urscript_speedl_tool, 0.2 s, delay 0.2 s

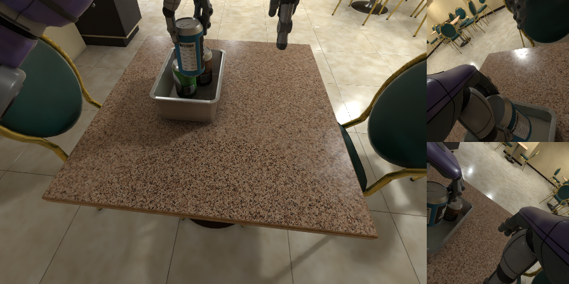R 109 142 350, 0 100 0, 11 0 99, 96, tips 15 -12 123, 21 106 124, 4 106 125, -13 107 122. L -50 195 438, 1 100 0, -78 0 -62, 54, tips 15 -11 125, 21 -79 125, 4 -81 125, -12 -77 122. Camera 428, 0 80 59, 100 0 0

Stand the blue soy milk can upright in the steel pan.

speedl(in_tool([0.000, 0.000, 0.000, 0.00, 0.00, 0.00]), a=5) # right
rq_move(0) # right
set_thumb([0.000, 0.000, 0.000]) # right
set_index([0.000, 0.000, 0.000]) # right
set_middle([0.000, 0.000, 0.000]) # right
set_ring([0.000, 0.000, 0.000]) # right
speedl(in_tool([0.005, -0.005, 0.152, 0.00, 0.00, 0.00]), a=5) # left
rq_move(151) # left
set_thumb([0.000, 0.000, 0.000]) # left
set_index([0.000, 0.000, 0.000]) # left
set_middle([0.000, 0.000, 0.000]) # left
set_ring([0.000, 0.000, 0.000]) # left
